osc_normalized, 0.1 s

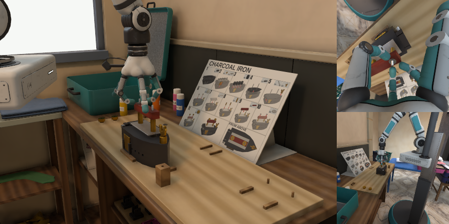R 405 204 173, 0 0 -100, 90 43 0, 30, tips 0 -23 132, 112 -37 130, 13 19 132, -14 18 132, -112 -36 130. Base. Camera 398 -746 428, 10 95 -29, 99 -10 -1

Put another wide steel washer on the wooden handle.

[0.003, 0.000, 0.025, 0.000, 0.000, 0.000, 0.62, 0.000, 0.000, 0.000, 0.000, 0.000, 0.000, 0.000, 0.000, 0.000, 0.000, 0.000, 0.000, 0.000, 0.000, 0.000, 0.000, 0.000, 0.000]
